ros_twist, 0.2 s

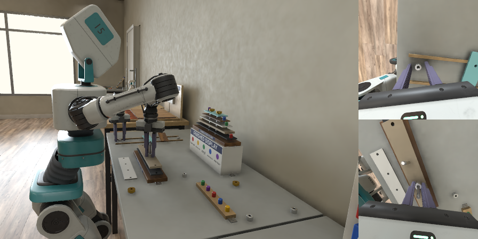R 344 -102 75, 0 0 -100, 82 -57 0, 21. L 295 400 14, 1 0 -100, 99 17 1, 45. Base. Camera -3 -1174 477, 41 89 -20, 91 -41 4

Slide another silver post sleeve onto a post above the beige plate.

right_twist: {linear: {x: 0.000, y: 0.000, z: 0.000}, angular: {x: 0.00, y: 0.02, z: 0.00}}
right_gripper: {position: 0.040}
left_twist: {linear: {x: 0.000, y: 0.000, z: 0.000}, angular: {x: 0.00, y: 0.00, z: 0.00}}
left_gripper: {position: 0.005}
cmd_vel: {linear: {x: 0.000, y: 0.000}, angular: {z: 0.00}}
